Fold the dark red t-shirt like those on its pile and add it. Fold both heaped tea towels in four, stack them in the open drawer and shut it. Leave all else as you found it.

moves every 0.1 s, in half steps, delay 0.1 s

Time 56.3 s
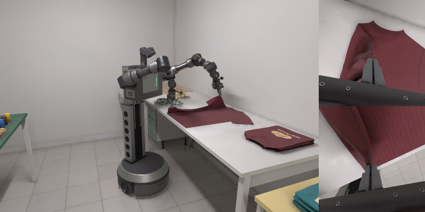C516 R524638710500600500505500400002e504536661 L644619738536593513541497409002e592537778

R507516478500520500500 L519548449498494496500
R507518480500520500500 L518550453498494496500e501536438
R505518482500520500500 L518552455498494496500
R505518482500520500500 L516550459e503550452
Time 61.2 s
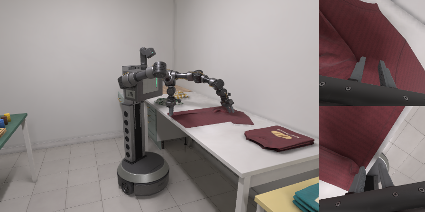C516 R521644686500600500457500410036e496541641 L659644703549587506546480413036e588569745

R493438480500504500500 L489438511508504502500
R493440474500506500500 L491438511508504502500
R494440468500508500500e457452480 L489440513508506504500
R490440460500510502500e451452479 L487436515508506504500
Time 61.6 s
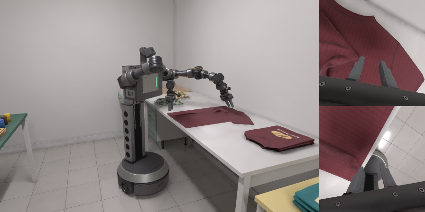C516 R520632681500600500453500412036e488532637 L657632705549587509543485411036e588560746

R486440453500510502500 L487434515508506504500
R483438445500512500500 L487434515508506504500
R483438435500514500500 L485436515508508504500
R480442427500518500500 L485436517510508503500e489448511
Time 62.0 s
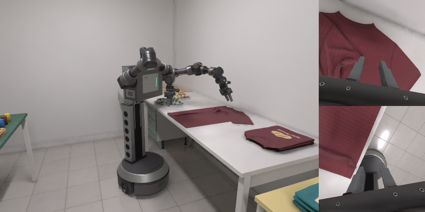C516 R517620670500600500446500416036e476524631 L655619708547588511539491408036e587552749

R478446421500520500500 L485438519510508503500e486448509
R474446415500520500500 L485440519508508504500e484444507
R471450407500522500500 L485446519508510506500e485450511
R471456403500522500500 L485448519508510506500
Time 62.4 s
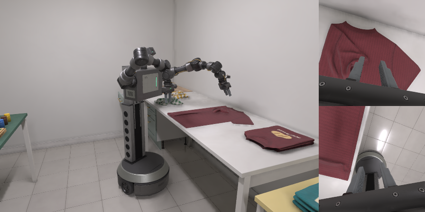C516 R512609654500600500435501424036e460519624 L652607712546588514533498406036e584541751

R471462397498524500500 L485454519508510504500
R468468396498524502500e435492477 L487460519506508504500
R468474396498526502500e441496481 L487466521506508504500e489464517
R470478395500526500500e447500481 L487470521506508504500e489464517
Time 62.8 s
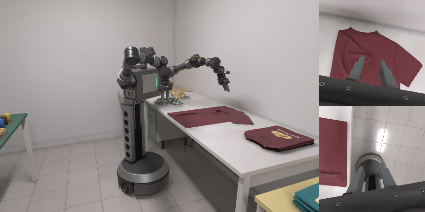C516 R506603636500600500424500434036e449518619 L649600715544588515528502404036e583536753

R468484396500524500500 L487474519506510504500
R469488398500524500500 L487478515504510504500
R471494403498522500500 L489484515504508504500
R475496413498520500500 L491486515504506502500
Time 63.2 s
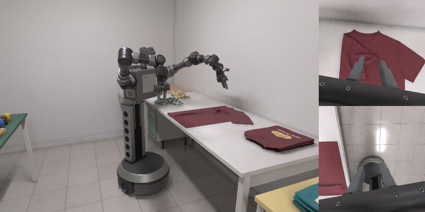C516 R499600613500600501413501450036e437520615 L647594719543589515521507402036e582529758

R485498445498512500500 L495492510502504502500
R493500476
hold
hold
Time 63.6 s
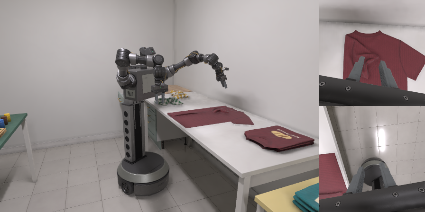C516 R497600606500600500411501455036e435521614 L646593720543589515519508402036e582528759

hold
hold
B500500499
B500500492
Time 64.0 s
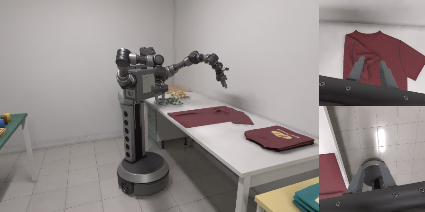C516 R497600606500600500411500455036e436521614 L646593720543589515519508402036e582528759

B500500479
R498500500 B500500463
R496500496500502500500 L498498494 B500500449
R494502496 B500500438
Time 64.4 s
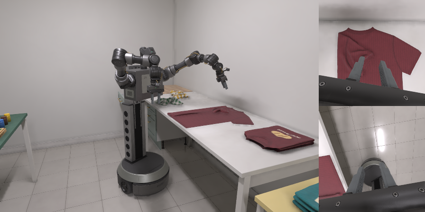C516 R483599602500600500407500463036e423521616 L642594702544589511510508401036e582528747

L496498494 B500500430
R496500500 B500500425
B500500424
B500500425
